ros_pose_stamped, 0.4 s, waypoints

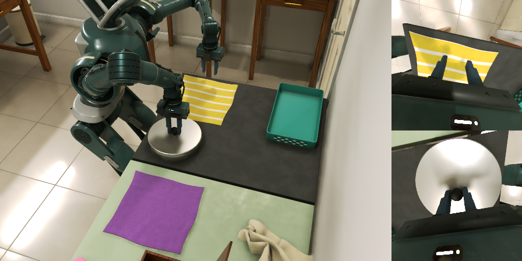R 307 -189 72, 2 -16 -99, -100 -1 -2, 27. L 355 213 75, 0 0 -100, 99 -11 0, 44. Base. Camera 651 -1132 1057, -19 69 -70, 97 24 -2
right_pose: {position: {x: 0.3071, y: -0.1887, z: 0.0716}, orientation: {x: 0.707, y: -0.703, z: 0.064, w: 0.048}}
right_gripper: {position: 0.0270}
left_pose: {position: {x: 0.3554, y: 0.2130, z: 0.0748}, orientation: {x: -0.743, y: -0.669, z: 0.000, w: 0.002}}
left_gripper: {position: 0.0445}
base: {forward: 0.0000, left: 0.0000, turn_left: 0.000}

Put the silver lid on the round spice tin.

right_pose: {position: {x: 0.3065, y: -0.1899, z: 0.0676}, orientation: {x: 0.707, y: -0.703, z: 0.062, w: 0.051}}
right_gripper: {position: 0.0459}
left_pose: {position: {x: 0.3561, y: 0.2125, z: 0.0745}, orientation: {x: -0.743, y: -0.669, z: 0.000, w: 0.002}}
base: {forward: 0.0001, left: 0.0000, turn_left: 0.000}
